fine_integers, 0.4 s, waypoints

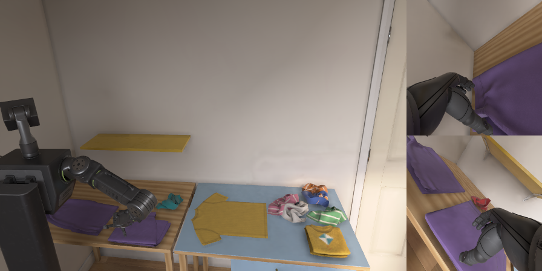R 239 -270 892, 17 4 -98, 96 21 18, 57, tips 13 4 104, 18 74 106, 4 74 105, -11 75 102, -23 76 91. L 460 313 897, 8 3 -100, -94 -32 -9, 79, tips 13 7 104, 18 -85 105, 4 -85 106, -11 -85 102, -24 -85 88. Base. Camera -989 -876 1906, 93 12 -36, 11 -99 -5
23880,-27011,89200,18945,23546,2113,5733,1272,434,10442,1756,7440,10551,368,7414,10493,-1085,7476,10213,-2329,7643,9124,45998,31290,89744,-24969,17834,-717,7907,1259,672,10425,1770,-8512,10529,357,-8477,10557,-1059,-8516,10236,-2382,-8483,8752,0,0,0

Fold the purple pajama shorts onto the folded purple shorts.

23883,-26981,89207,18949,23547,2102,5756,1285,405,10441,1754,7480,10547,366,7430,10495,-1089,7494,10213,-2327,7654,9082,45233,34350,84885,-23367,20392,-433,7888,1292,626,10408,1804,-8515,10464,360,-8482,10552,-1056,-8534,10233,-2375,-8438,8804,0,-1,0
